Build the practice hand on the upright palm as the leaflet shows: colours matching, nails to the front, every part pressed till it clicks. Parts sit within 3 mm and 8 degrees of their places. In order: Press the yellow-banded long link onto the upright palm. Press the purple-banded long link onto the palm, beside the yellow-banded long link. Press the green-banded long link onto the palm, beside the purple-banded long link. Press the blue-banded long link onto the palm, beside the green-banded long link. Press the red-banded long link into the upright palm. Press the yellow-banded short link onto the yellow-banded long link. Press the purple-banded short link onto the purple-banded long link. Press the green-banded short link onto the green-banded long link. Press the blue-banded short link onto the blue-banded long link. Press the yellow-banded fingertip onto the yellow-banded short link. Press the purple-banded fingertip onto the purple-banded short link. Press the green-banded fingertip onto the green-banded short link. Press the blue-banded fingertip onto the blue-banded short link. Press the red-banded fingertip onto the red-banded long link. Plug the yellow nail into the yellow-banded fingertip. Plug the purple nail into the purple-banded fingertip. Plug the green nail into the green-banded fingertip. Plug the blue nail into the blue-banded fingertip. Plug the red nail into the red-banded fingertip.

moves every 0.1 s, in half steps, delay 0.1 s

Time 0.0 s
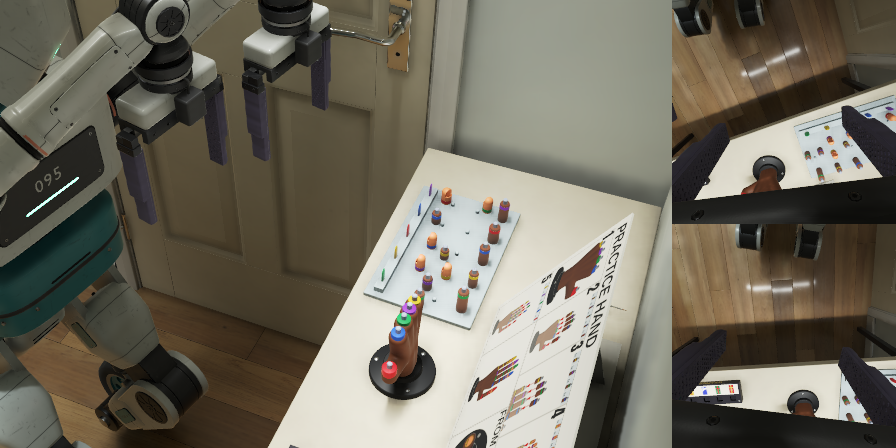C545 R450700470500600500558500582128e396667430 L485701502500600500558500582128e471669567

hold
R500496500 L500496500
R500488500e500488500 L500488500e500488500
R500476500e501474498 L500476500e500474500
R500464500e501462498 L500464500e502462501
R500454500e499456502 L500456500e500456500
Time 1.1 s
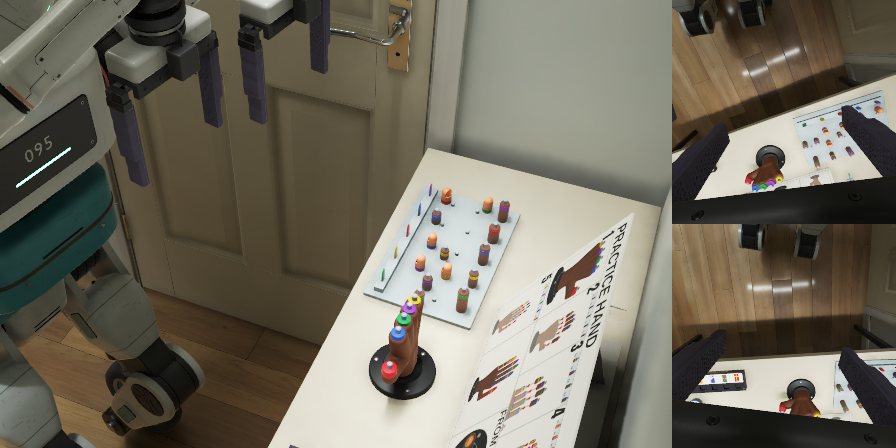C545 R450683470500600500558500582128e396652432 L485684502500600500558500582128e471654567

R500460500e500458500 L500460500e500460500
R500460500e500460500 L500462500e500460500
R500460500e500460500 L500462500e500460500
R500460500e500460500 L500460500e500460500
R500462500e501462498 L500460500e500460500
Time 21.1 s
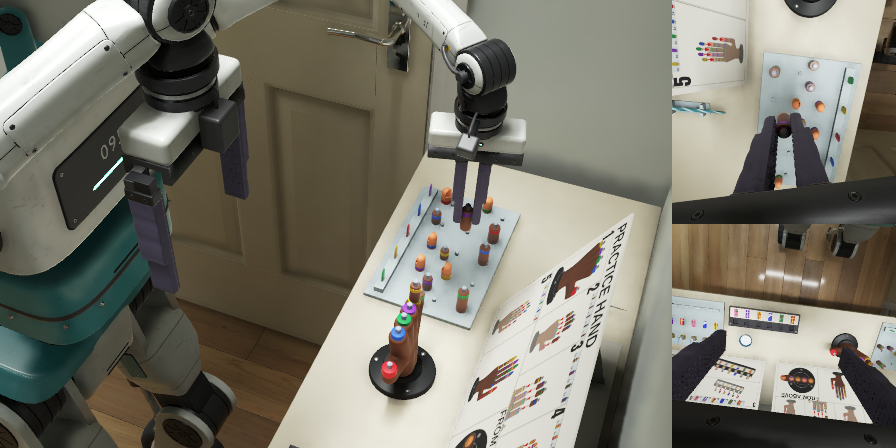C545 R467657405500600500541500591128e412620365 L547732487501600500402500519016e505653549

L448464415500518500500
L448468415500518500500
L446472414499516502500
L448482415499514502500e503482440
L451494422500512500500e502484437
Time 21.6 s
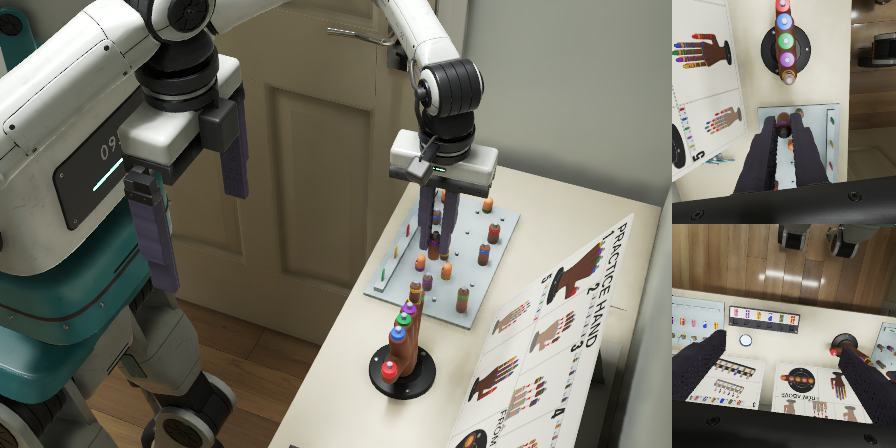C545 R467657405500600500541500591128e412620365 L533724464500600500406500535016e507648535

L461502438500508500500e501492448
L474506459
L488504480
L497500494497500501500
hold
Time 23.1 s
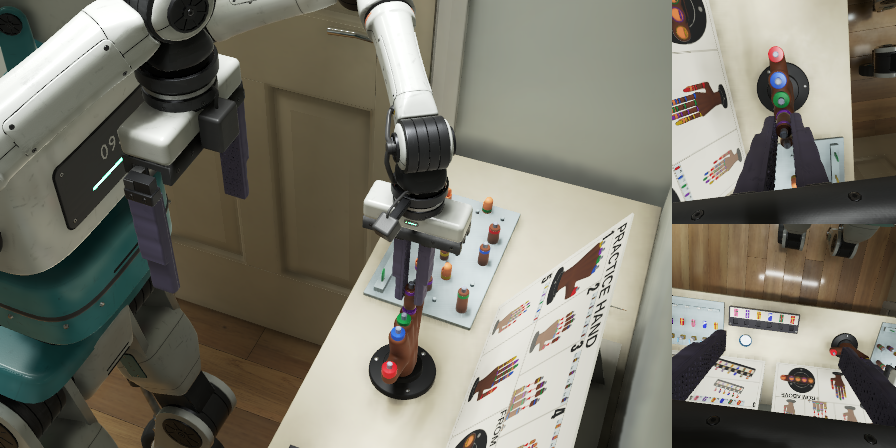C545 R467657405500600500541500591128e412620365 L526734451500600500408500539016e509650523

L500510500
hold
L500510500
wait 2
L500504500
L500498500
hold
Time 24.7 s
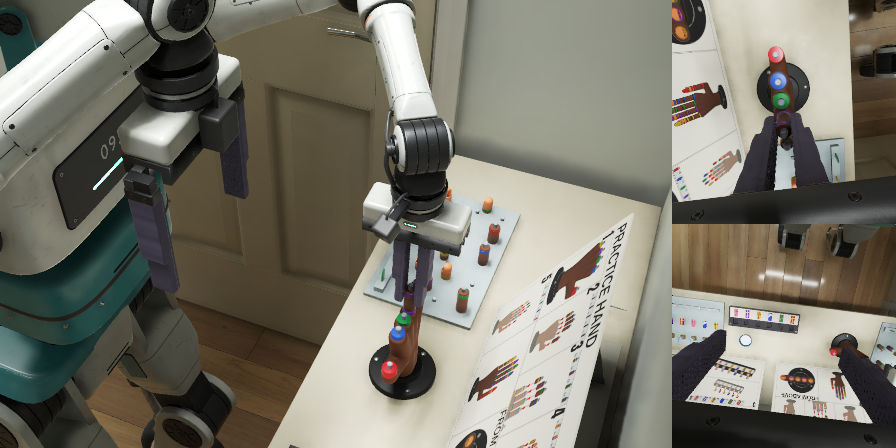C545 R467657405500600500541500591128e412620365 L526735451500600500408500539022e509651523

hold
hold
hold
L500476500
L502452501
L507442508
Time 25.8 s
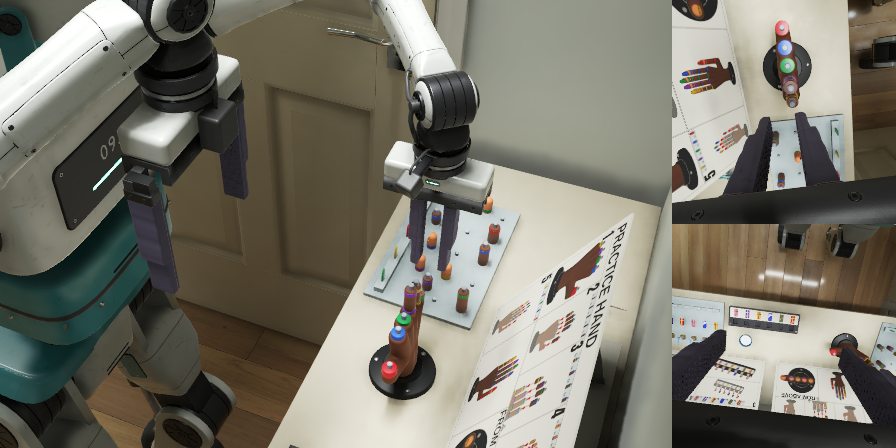C545 R467657405500600500541500591128e412620365 L534725460500600499408500539027e508647529

L553576558
L549584553
L543588546
L536586538e506538510
L522570523e505526498
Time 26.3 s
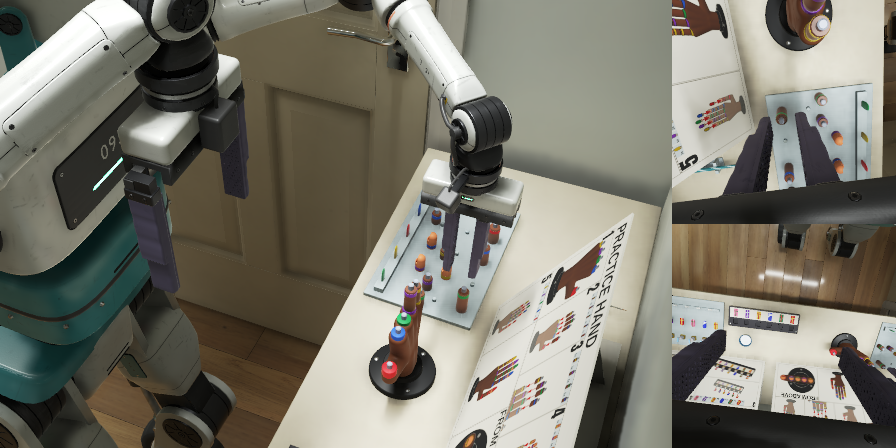C545 R468657405500600500541500591128e412620365 L547747475499600500408499539027e510659537

L509550509e504520497
L502526501
hold
hold
hold
hold
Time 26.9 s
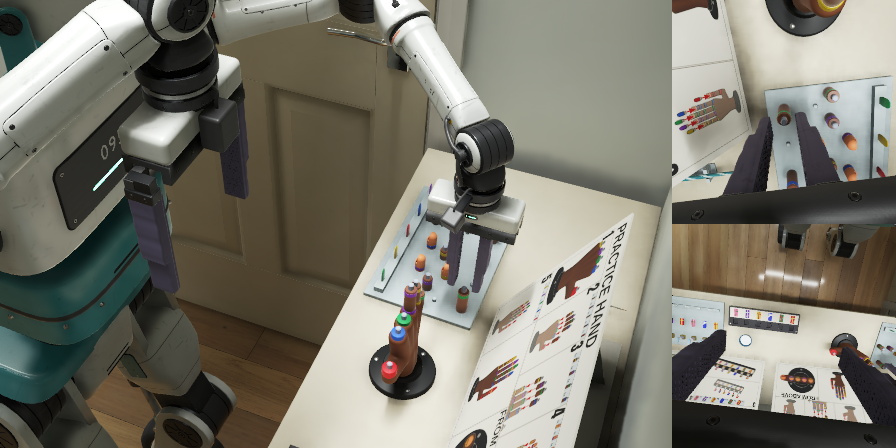C545 R467657405500600500541500591128e412620365 L549756477500600500408500539027e511664537

L500518500
L500536500
L500542500
L502536501
L500524500
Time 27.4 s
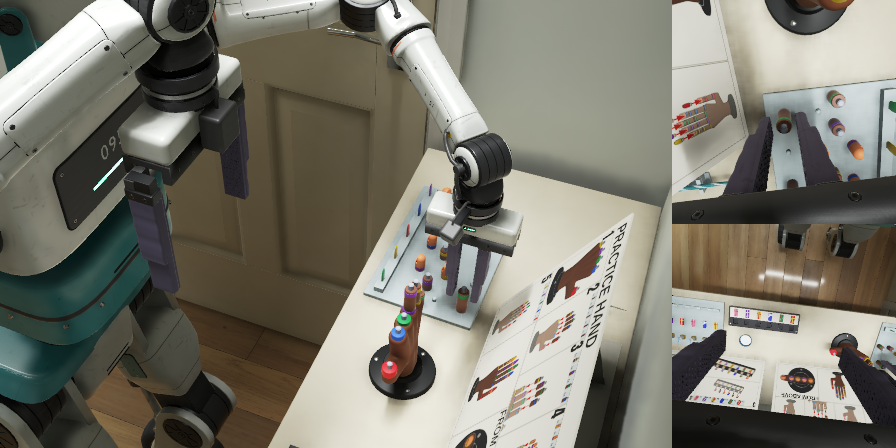C545 R468657405500600500541500591128e412620365 L549763477500600500408500539027e512667536

L499512502
L500504500
hold
L500500500500500500473
hold
hold
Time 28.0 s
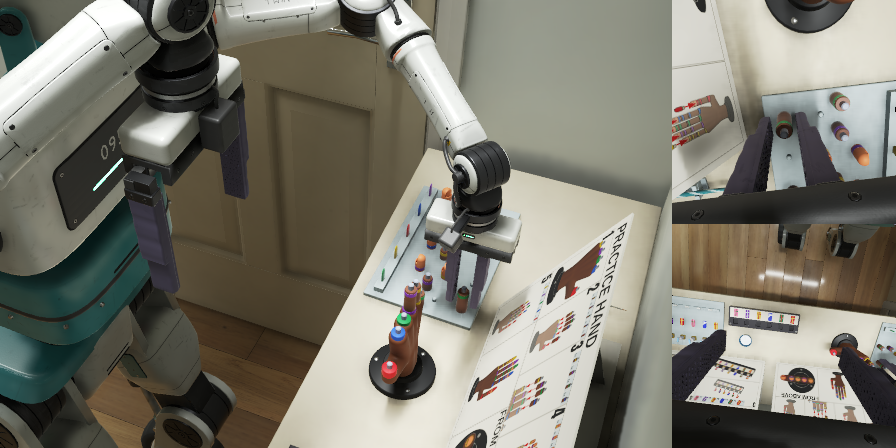C545 R467657405500600500541500591128e412620365 L549765477500600500408500539027e512668535

hold
hold
hold
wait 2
L500480500
L498456499
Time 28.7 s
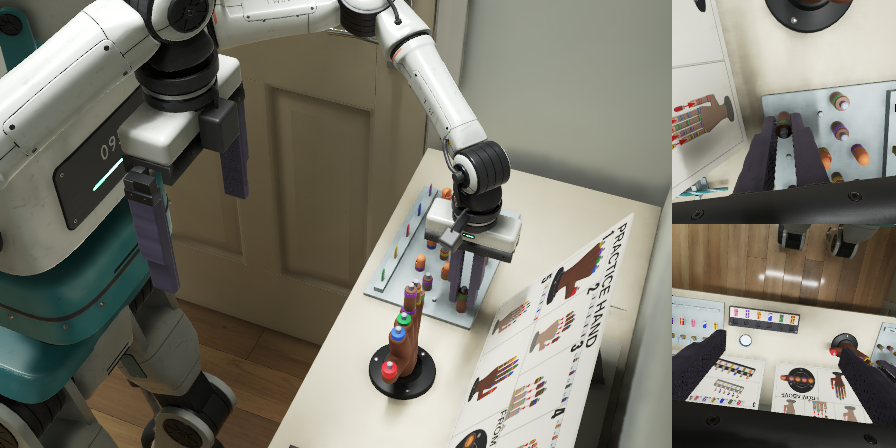C545 R468657405500600500541500591128e412620365 L549765477500600500408500539016e512668535

L496426495
L491406488
L479400475
L468404462e491448486
L461404454e490446476
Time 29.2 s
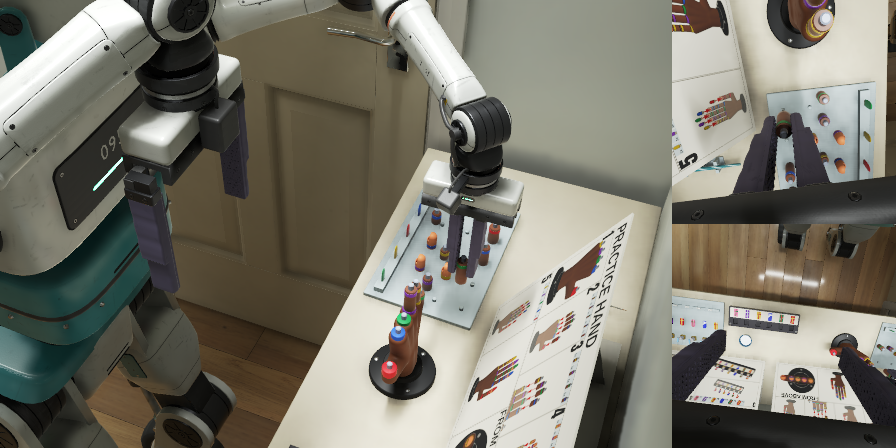C545 R467657405500600500541500591128e412620365 L546743473500600500408500539016e510659537

L458406450
L455414449
L450424441
L442454430
L438482426
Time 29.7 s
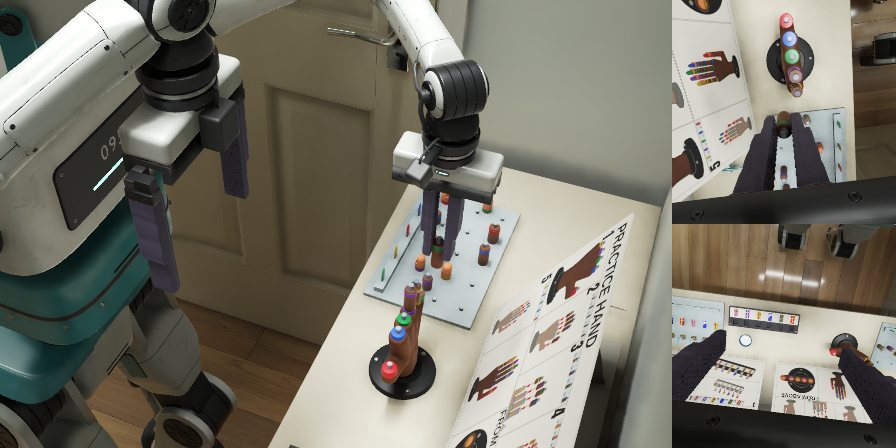C545 R467657405500600500541500591128e412620365 L533720458500600500408500539016e507647530

L449498439
L465504459e496490466
L482504479
hold
hold
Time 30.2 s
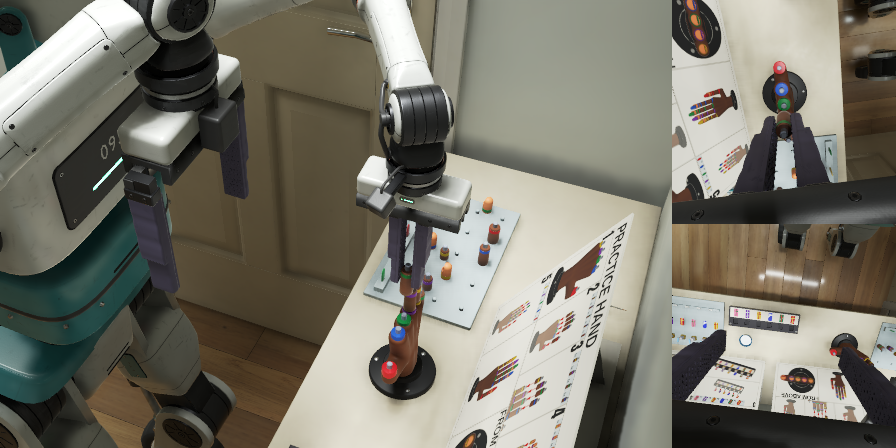C545 R467657405500600500541500591128e412620365 L523719446500600500408500539016e506643519

hold
L500520500
L500542500
L500552500
L500546500
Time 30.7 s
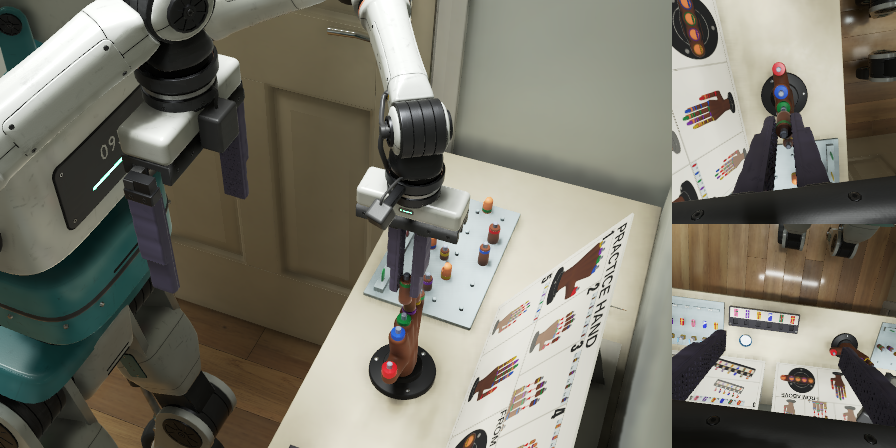C545 R467657405500600500541500591128e412620365 L523725446500600500408500539016e507645519

L500532500
L500520500
L500514500
L500514500
L500512500
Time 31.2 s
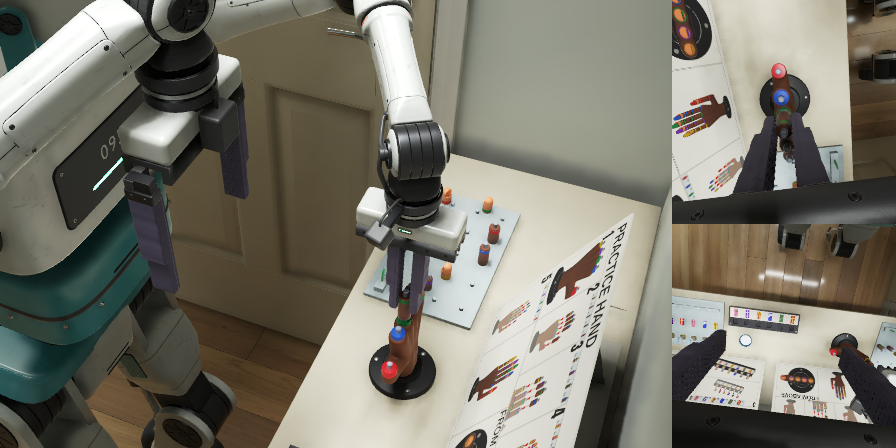C545 R467657405500600500541500591128e412620365 L523733446500600500408500539016e509650518

L500512500
hold
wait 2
L500504500
L500498500
hold
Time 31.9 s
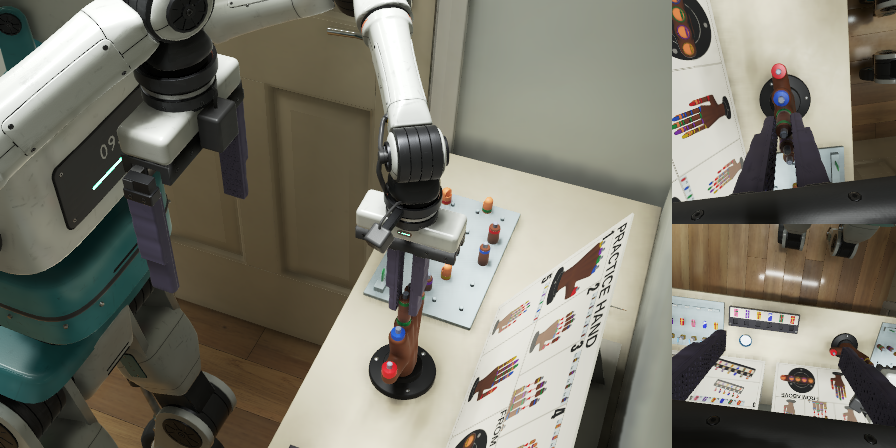C545 R467657405500600500541500591128e412620365 L523733446500600500408500539016e509650518

L500496500
hold
hold
L500498500500500500515
L500500500500500500511
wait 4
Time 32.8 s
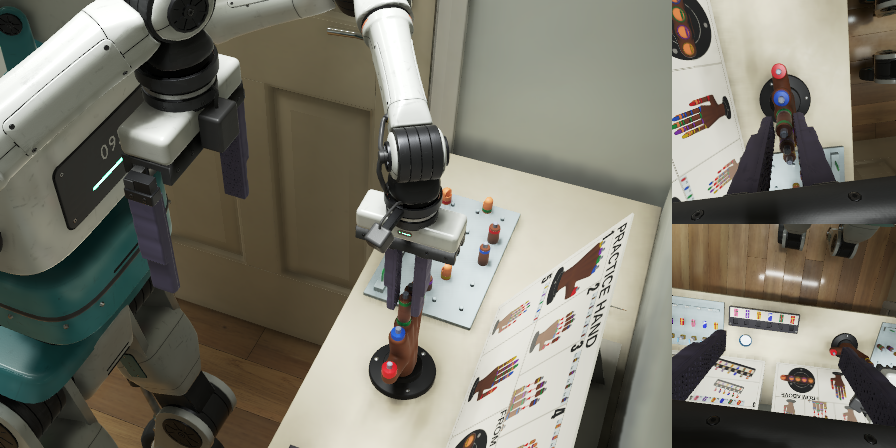C545 R467657405500600500541500591128e412620365 L523733446500600500408500539031e509650518

hold
hold
hold
hold
hold
L500478500
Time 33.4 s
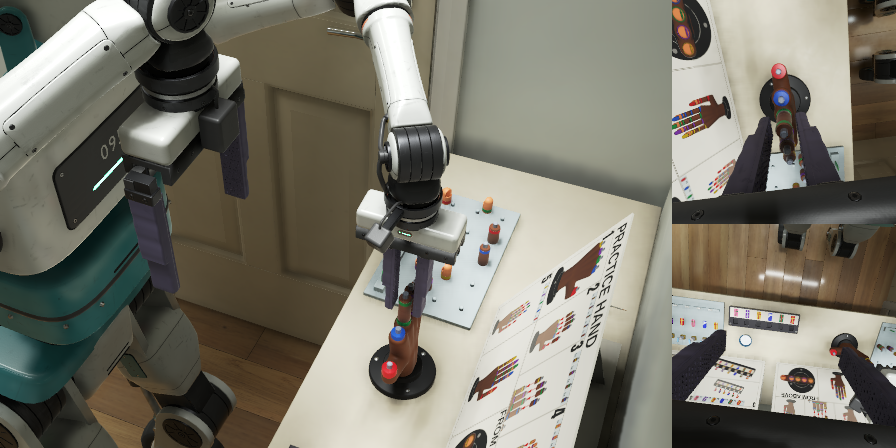C545 R467657405500600500541500591128e412620365 L523733446500600500408500539027e509650518

L502458501
L505446507
L511448517
L524464536
L535488553e498494542
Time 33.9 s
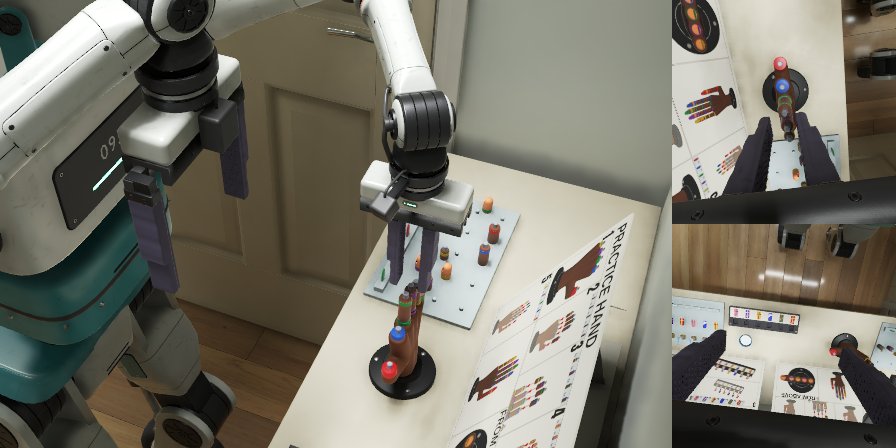C545 R467657405500600500541500591128e412620365 L525721449500600500408500539027e507646521

L547506568
L553518578
L552534580
L551544578
L551550575
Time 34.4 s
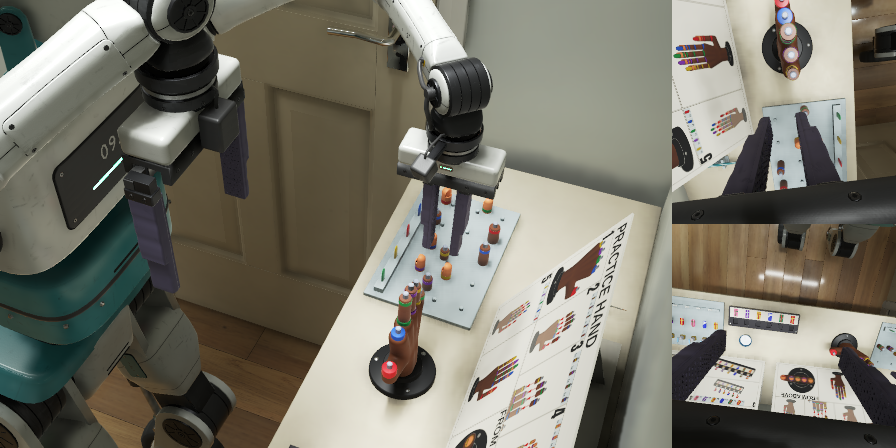C545 R467657405500600500541500591128e412620365 L538726468500600500408500539027e508649535

L550552572e498526542
L550552572e497524535
L548552571e497524530
L550554572e498530529
L548554571
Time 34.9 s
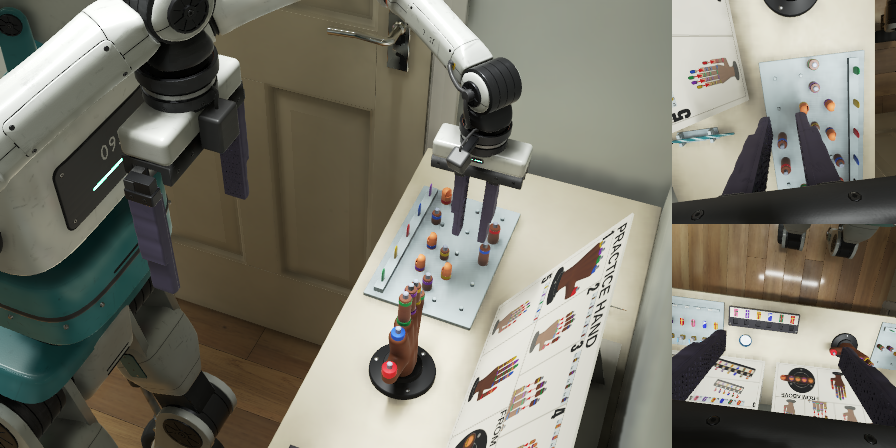C545 R467657405500600500541500591128e412620365 L552740488500600500408500539027e507656546

L541560563
L534562550
L522554530
L509542512
L501522503
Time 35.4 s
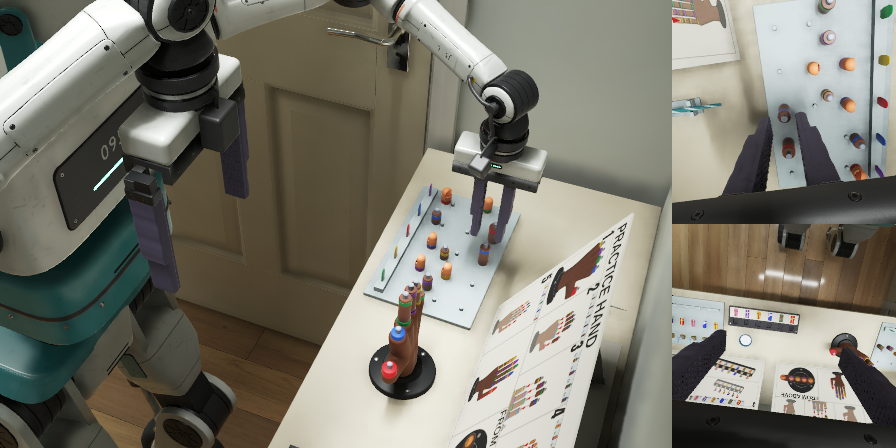C545 R468657405500600500541500591128e412620365 L561756502500600500408500539027e508665550

L500506500
hold
hold
L500518500
L500536500
L500542500
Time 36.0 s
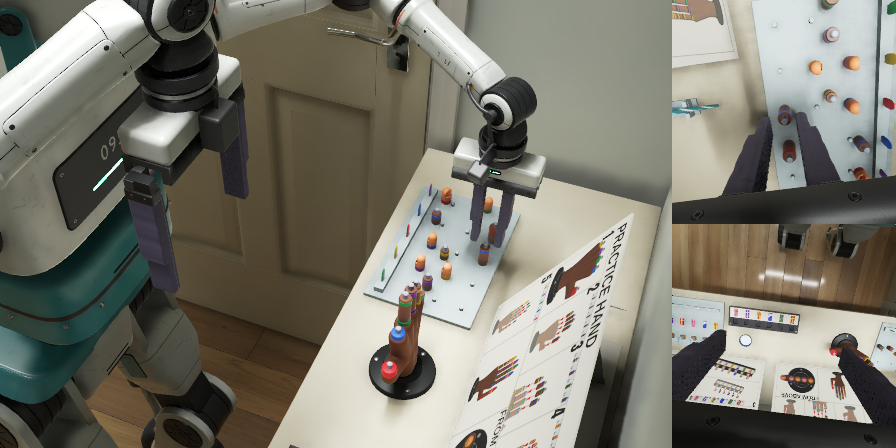C545 R467657405500600500541500591128e412620365 L561759502500600500408500539027e508667550

L500536500
L500524500
L500512500
hold
hold
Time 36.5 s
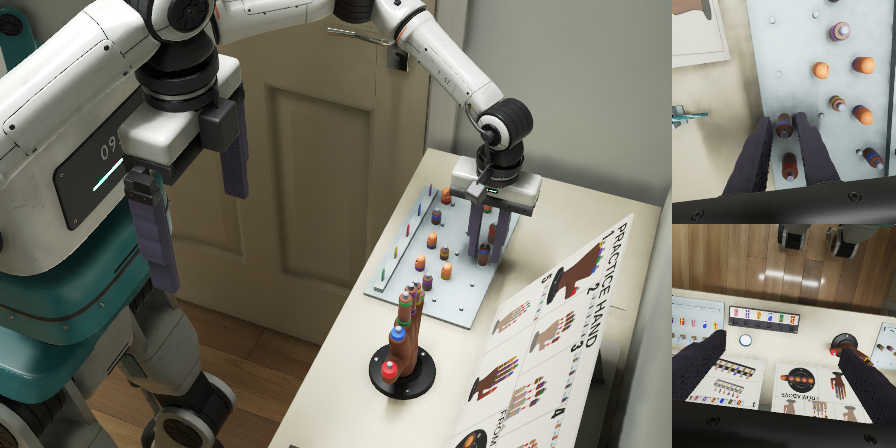C545 R467657405500600500541500591128e412620365 L561767502500600500408500539027e509671548

L499500502500500500473
hold
L500500500
hold
hold
hold
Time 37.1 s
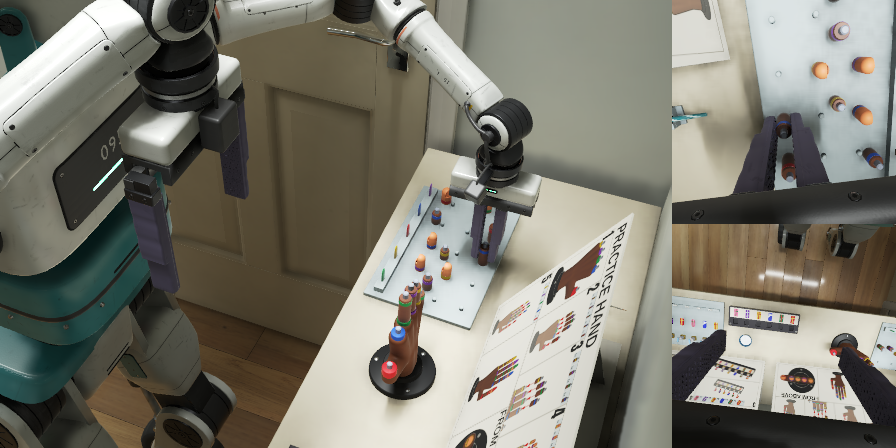C545 R467657405500600500541500591128e412620365 L561767502500600500408500539016e509671548

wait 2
L500482500
L500460500
L497436494e494464508
L490424485
L478422465
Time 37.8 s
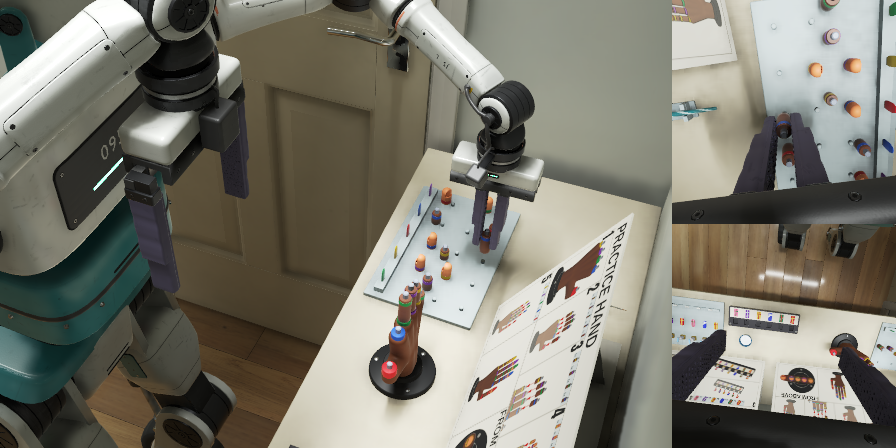C545 R468657405500600500541500591128e412620365 L560757501501600500408501539016e508667550

L464428444
L456434433
L455438432
L455440431
L455440431
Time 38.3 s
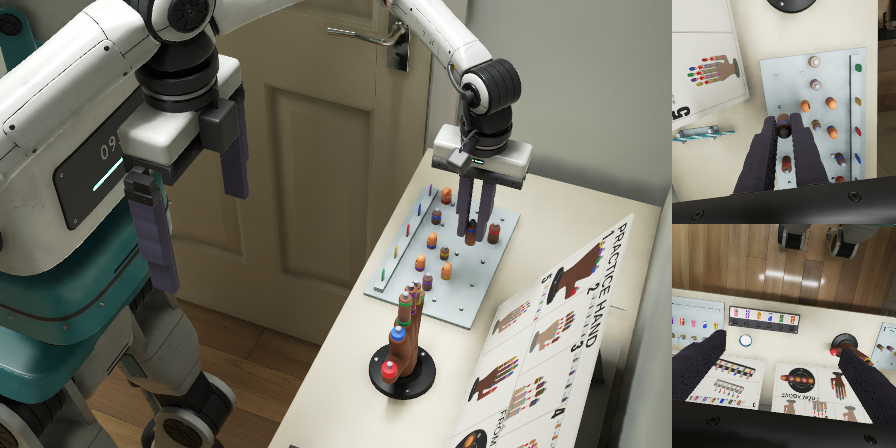C545 R467657405500600500541500591128e412620365 L550738485501600500408501539016e507657547

L454438430e499462459
L454438430e499462456
L454442430e498466453
L453450427e497470451
L450466421e497476442
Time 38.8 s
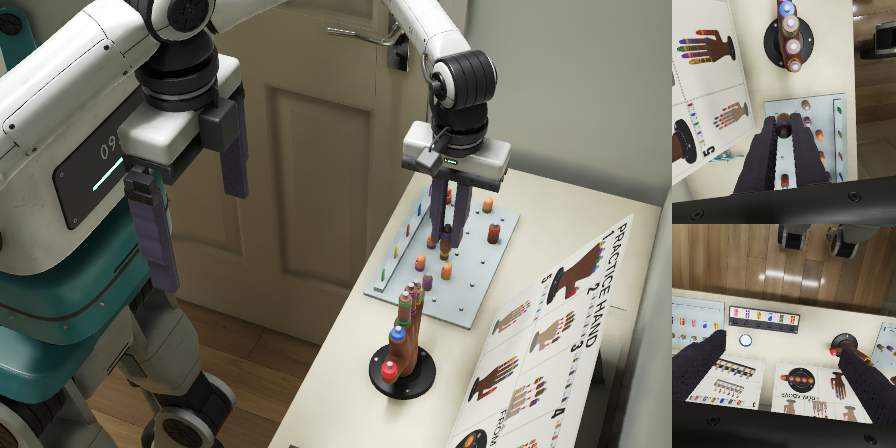C545 R467657405500600500541500591128e412620365 L537722466500600500408500539016e507648536

L447480417
L447494417
L450504423
L461506441
L473504461
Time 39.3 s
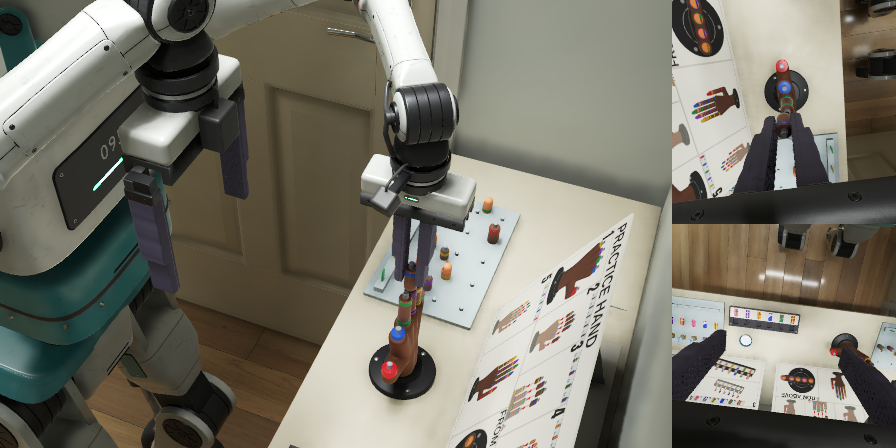C545 R467657405500600500541500591128e412620365 L523718445500600500408500539016e506644518

L486502479
L497502494
hold
hold
L500522500
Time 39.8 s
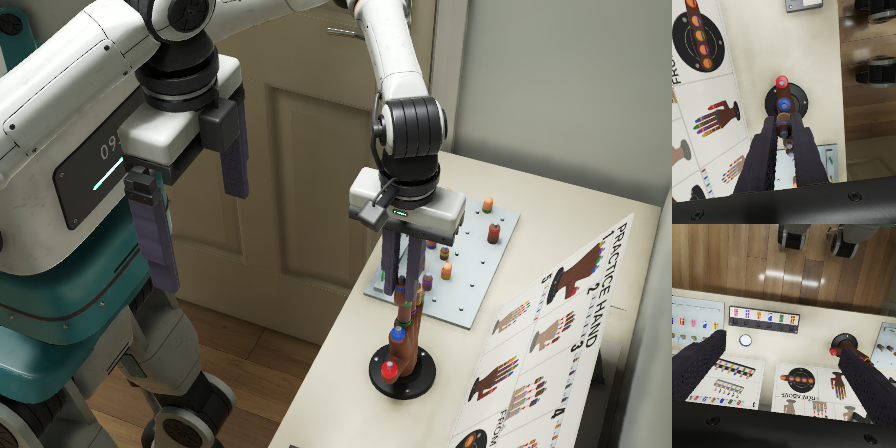C545 R468657405500600500541500591128e412620365 L521719441500600500408500539016e506644514

L500546500
L502558501
L502556501e507518495
L499542502
L500526500
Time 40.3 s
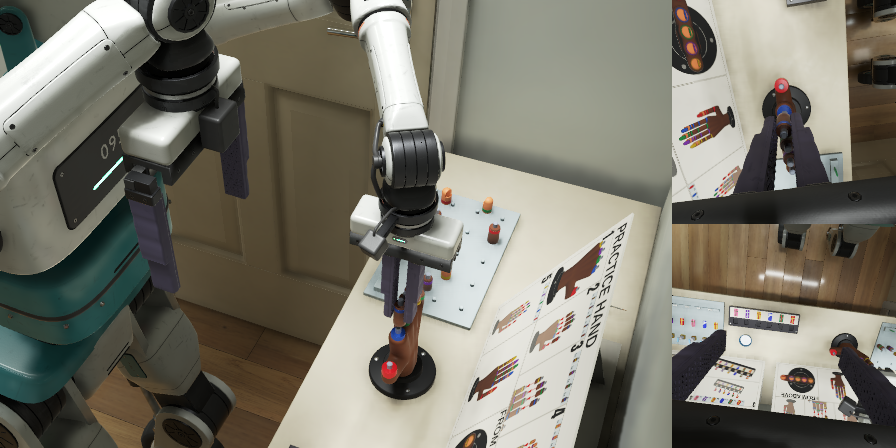C545 R468657405500600500541500591128e412620365 L521731441500600500408500539016e508648513

L500516500
L500514500
L500514500
L500512500
L500510500
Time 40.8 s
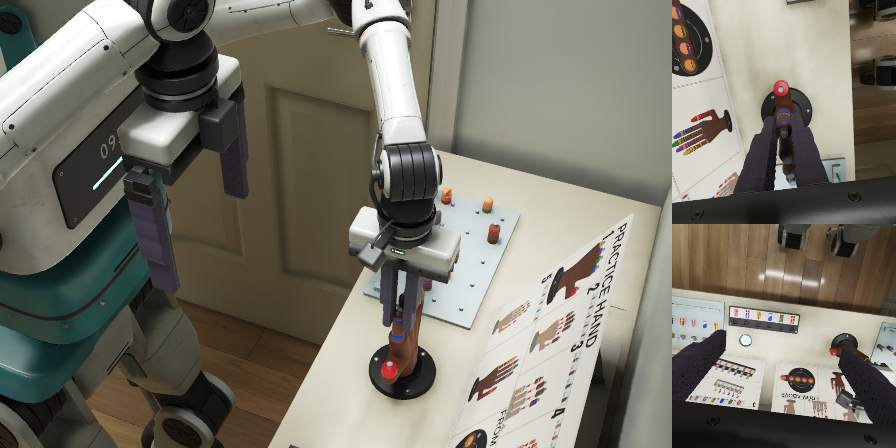C545 R467657405500600500541500591128e412620365 L521735441500600500408500539016e508650513

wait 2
L500504500
L500498500
hold
L500496500
hold
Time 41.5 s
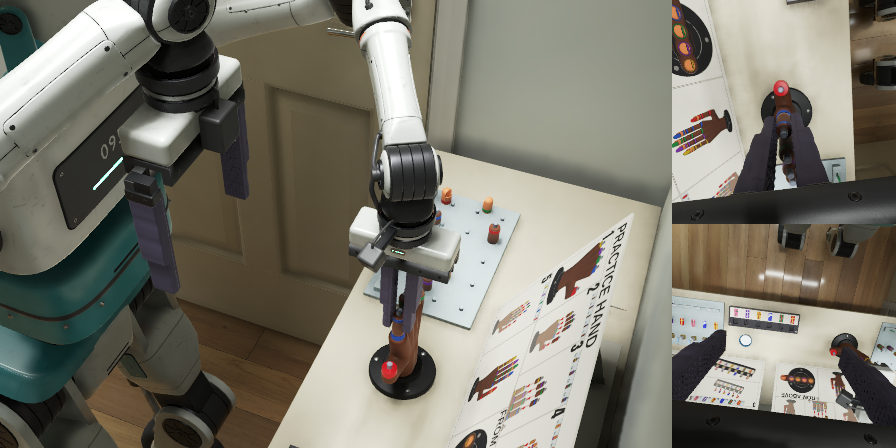C545 R468657405500600500541500591128e412620365 L521735441500600500408500539016e508651513

hold
L500498500500500500515
L500500500500500500511
hold
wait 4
L500476500
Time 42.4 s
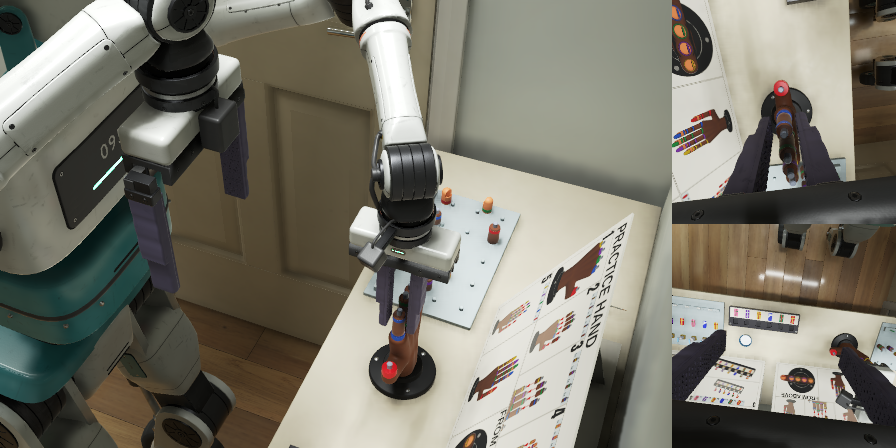C545 R467657405500600500541500591128e412620365 L521735441500600500408500539027e508651513

L501452503
L503438506
L509438514
L522456535
L535482557
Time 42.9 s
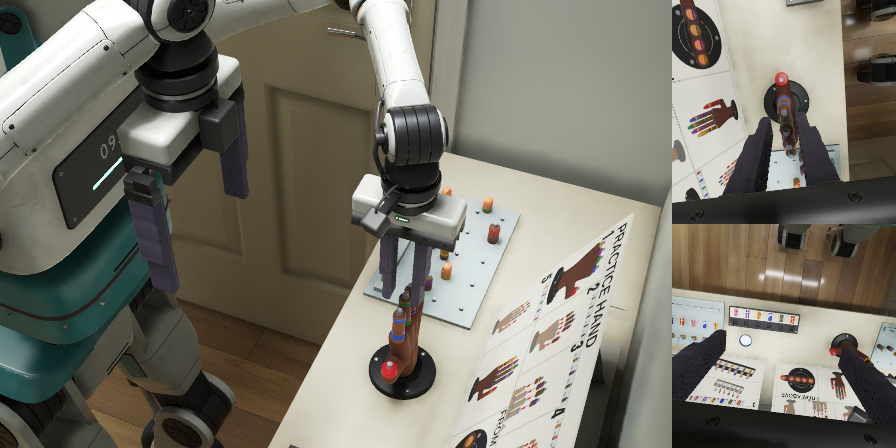C545 R467657405500600500541500591128e412620365 L522722443500600499408500539027e507646516

L548498576e501500562
L555508588e500504568
L556518591
L556530589
L556542587
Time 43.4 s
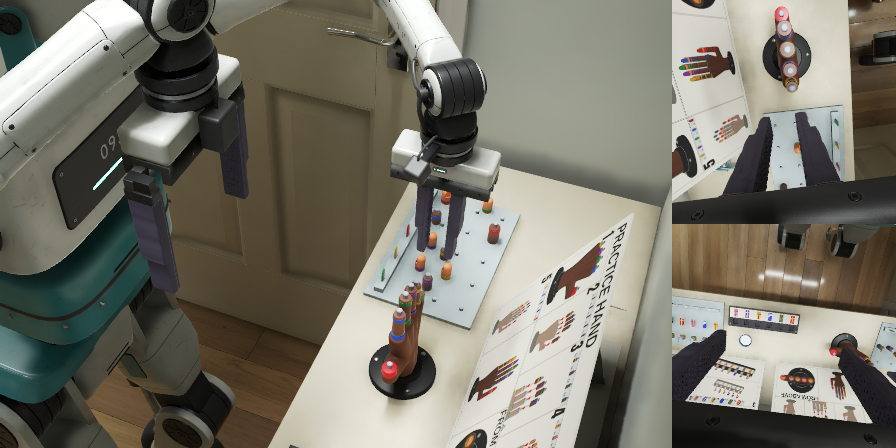C545 R467657405500600500541500591128e412620365 L536723465500600499408500539027e507647533

L554548586
L552548585
L552548585e493522542
L552548585e494524536
L553548583e496530532
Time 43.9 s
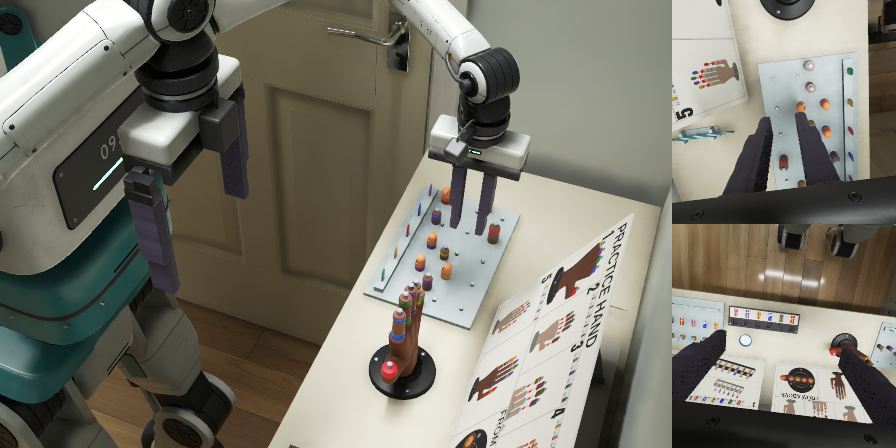C545 R467657405500600500541500591128e412620365 L551736489500600500408500539027e507655547

L553548583e497530528
L553550583e498528521
L548556576
L538560564
L524554540
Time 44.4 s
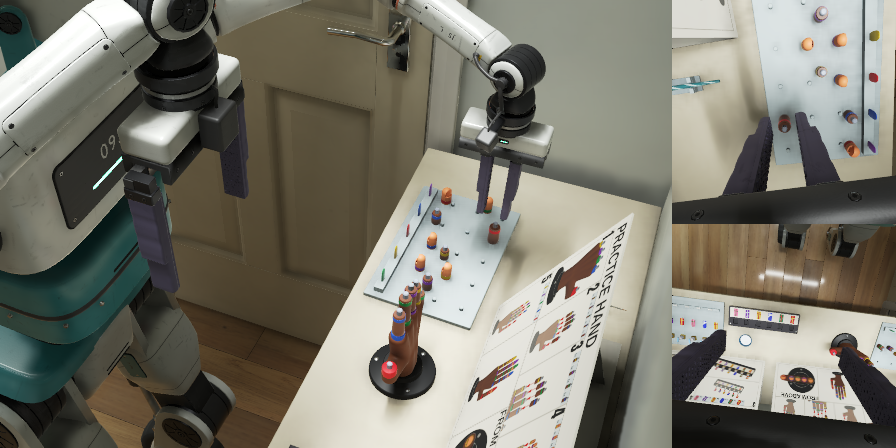C545 R467657405500600500541500591128e412620365 L565752512499600500408499539027e506665554

L511544517
L504524502
L500508500
hold
hold
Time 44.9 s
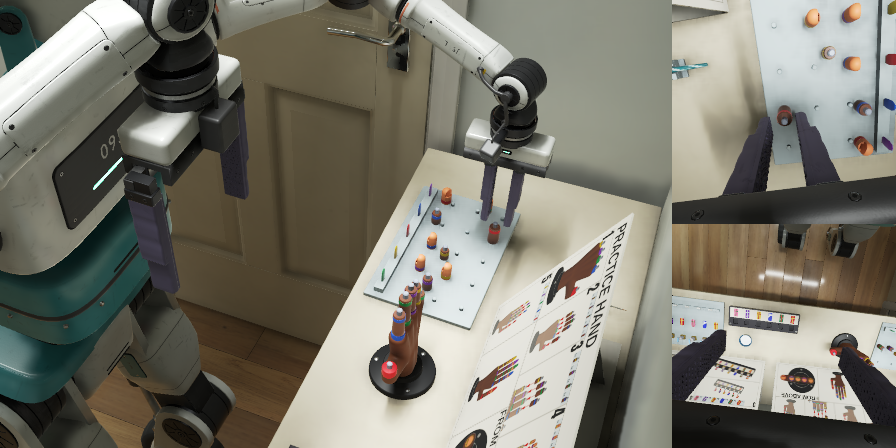C545 R467657405500600500541500591128e412620365 L566758514500600500408500539027e507668553

L500518500
L500536500
L500542500
L500534500
L500522500
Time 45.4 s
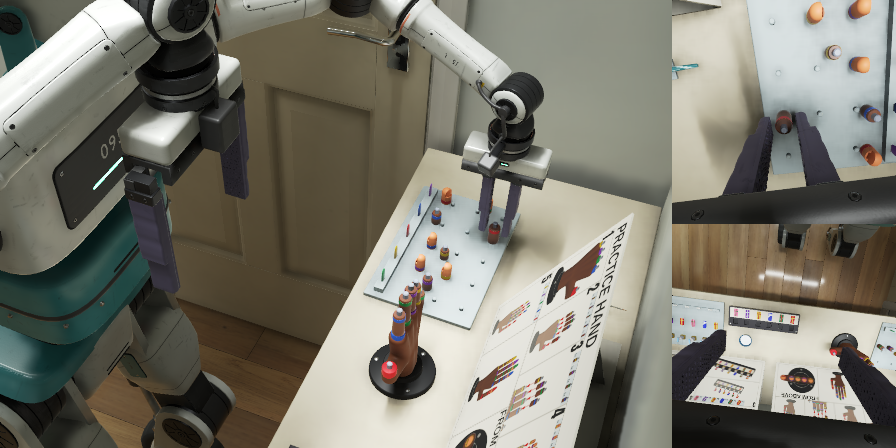C545 R468657405500600500541500591128e412620365 L566766514500600500408500539027e507671552

L500512500
hold
hold
L500500500501502498473
hold
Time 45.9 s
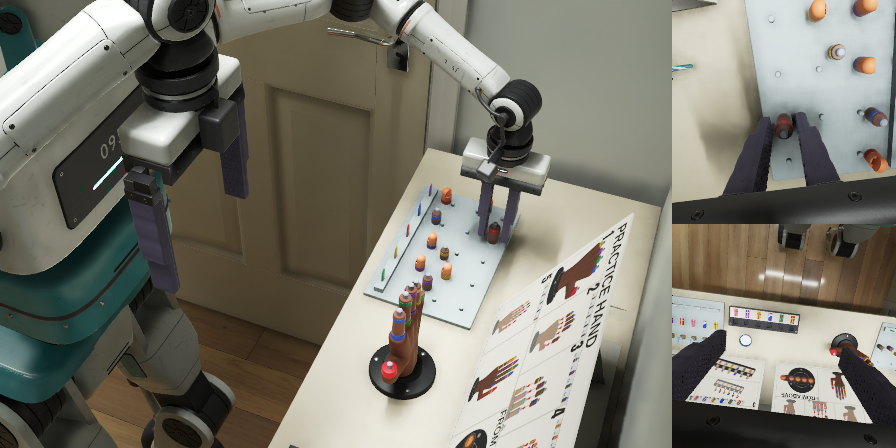C545 R467657405500600500541500591128e412620365 L566768514500600500408500539027e508673552

L500500500500500500500
hold
hold
hold
L500480500
L499458497
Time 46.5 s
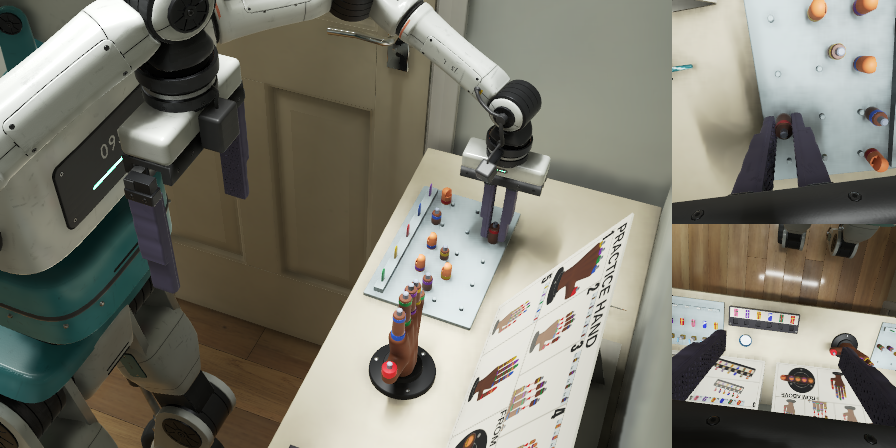C545 R467657405500600500541500591128e412620365 L566768514500600500408500540017e508672552

L493436487
L484424475
L471426453e497460496
L459436433e500462487
L451442422e502464479
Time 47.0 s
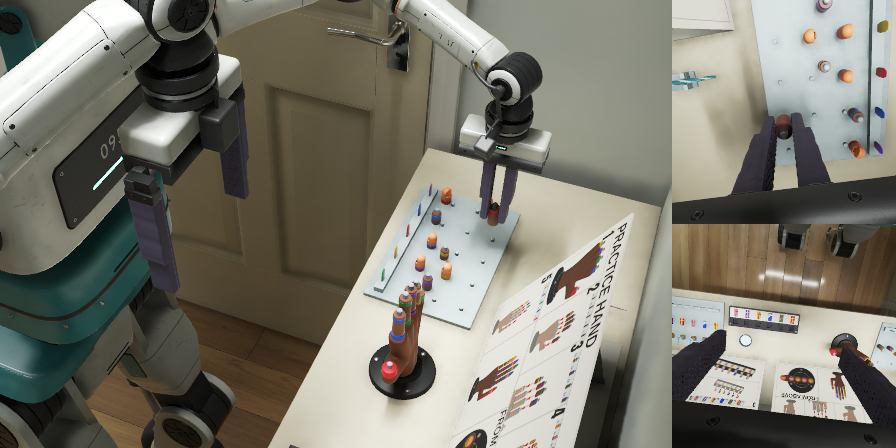C545 R467657405500600500541500591128e412620365 L563751508501600500408501540017e506664554

L451444422e502464476
L451446422
L452444420
L450444419
L450444419
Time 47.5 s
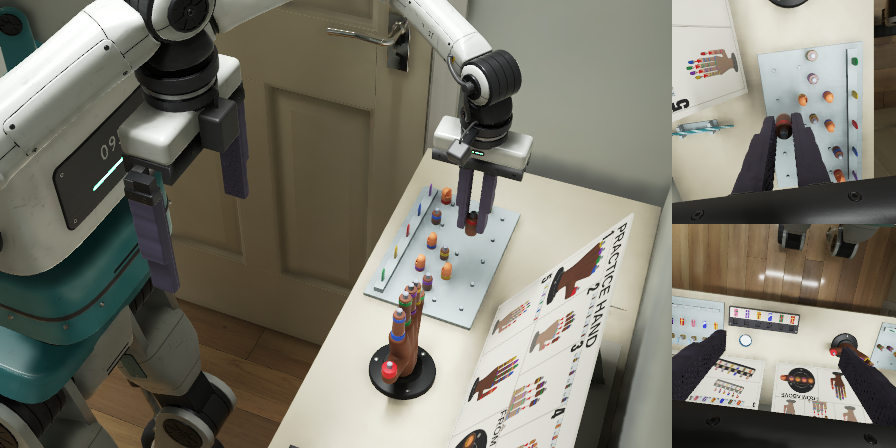C545 R467657405500600500541500591128e412620365 L550736487501600500408501540017e507655547

L452444420
L452446420
L450454416e498466440
L447464413
L446480410
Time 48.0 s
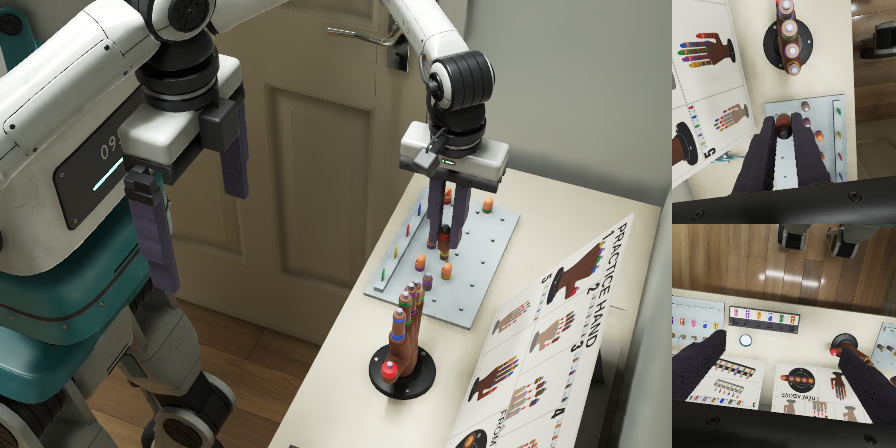C545 R468657405500600500541500591128e412620365 L536721465501600500408500540017e507647533

L445496407
L446506410
L450506416
L461506434
L473504454e490496459
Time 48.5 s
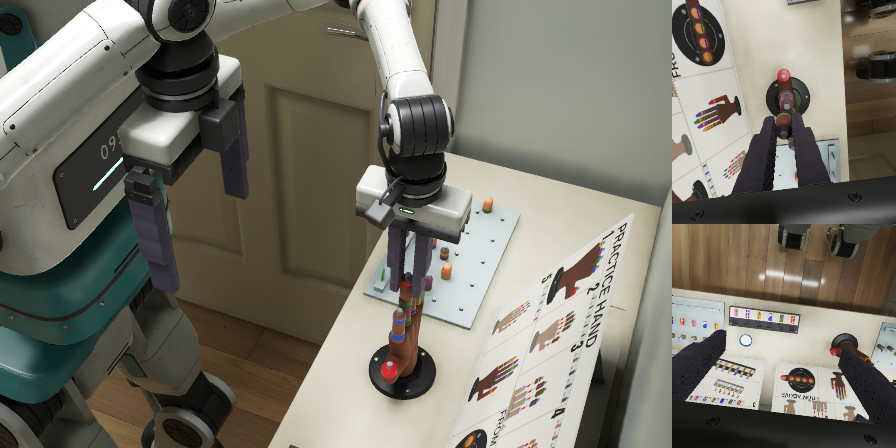C545 R467657405500600500541500591128e412620365 L522719440500600501408500540017e506644513

L487502477
hold
hold
hold
hold
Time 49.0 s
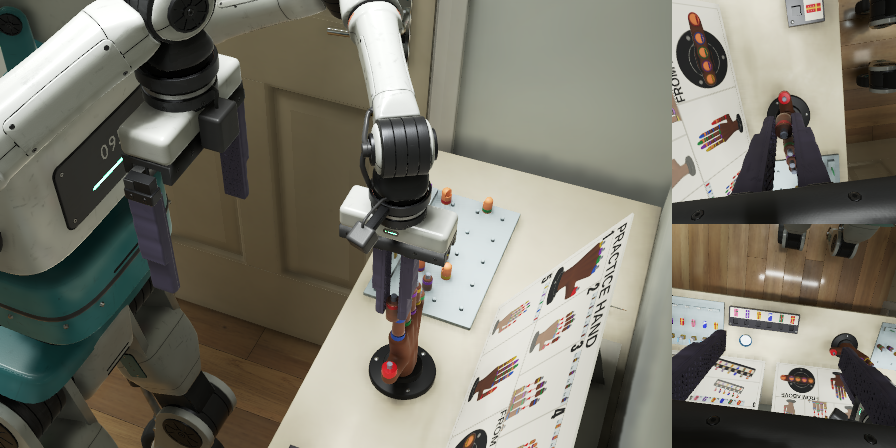C545 R467657405500600500541500591128e412620365 L518720434500600500408500540017e505644507

L498520499
L500542500
L500556500
L500560500
L500562500
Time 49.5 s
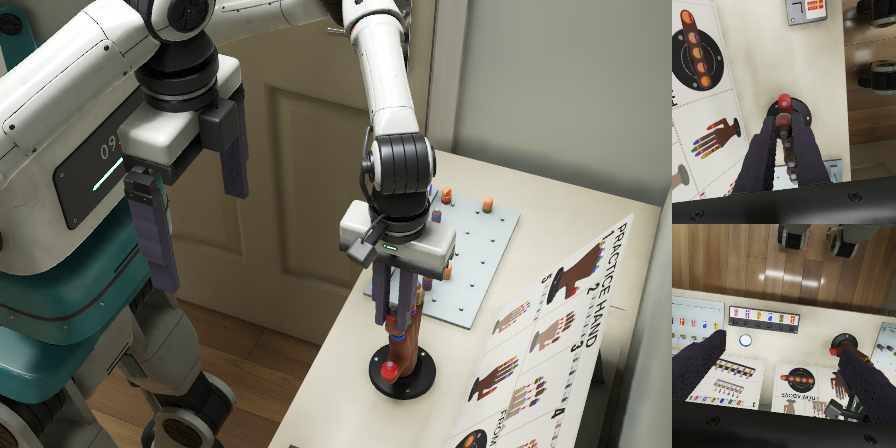C545 R468657405500600500541500591128e412620365 L518728434500600500408500540017e506647507

L500560500
L500556500
L500548500
L500532500
L498518499
